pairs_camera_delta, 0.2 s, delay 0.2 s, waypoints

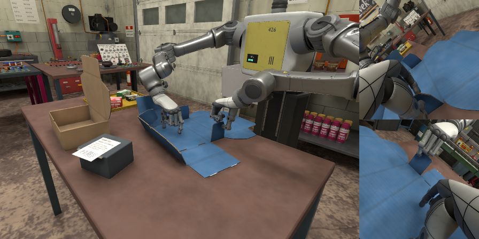R -33 36 867, 1 93 37, 75 24 -62, 45, tips 12 9 133, 16 94 135, 6 47 80, -11 44 71. L 159 25 794, -16 87 47, 54 48 -70, 5, tips 17 -36 122, 18 -66 122, 7 -47 80, -11 -43 70. Base. Camera 383, 1 -93 -38

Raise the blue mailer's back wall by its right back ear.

R: position x=+0 y=+1 z=+0 rotation rx=+0.4 ry=-0.1 rz=+0.2 grip=+1 thumb thumb_x=+0 thumb_y=-1 thumb_z=+0 index index_x=+0 index_y=+0 index_z=+0 middle middle_x=+0 middle_y=+0 middle_z=+1 ring ring_x=+0 ring_y=+1 ring_z=+0 | L: position x=+0 y=+3 z=+0 rotation rx=-0.4 ry=+0.3 rz=-0.5 grip=+5 thumb thumb_x=-1 thumb_y=+3 thumb_z=+0 index index_x=-1 index_y=-3 index_z=+1 middle middle_x=-1 middle_y=+0 middle_z=+0 ring ring_x=+0 ring_y=+0 ring_z=+1 | base forward=+0 left=+0 turn_left=+0.0
